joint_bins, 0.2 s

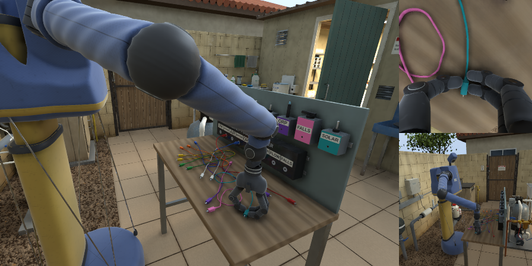R joints 66 63 -94 91 -64 -11 163, 674 -537 3, 0 1 -100, 68 -73 -1, 8, tips 0 -17 159, 15 11 160, -15 15 161. Torso joints 868. Base. Camera 278 -1074 550, 31 89 -33, 94 -33 2

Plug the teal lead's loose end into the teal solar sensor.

128 128 128 128 128 128 128 12 128 128 128 128 125 128 128 128 128 128 128 128 128
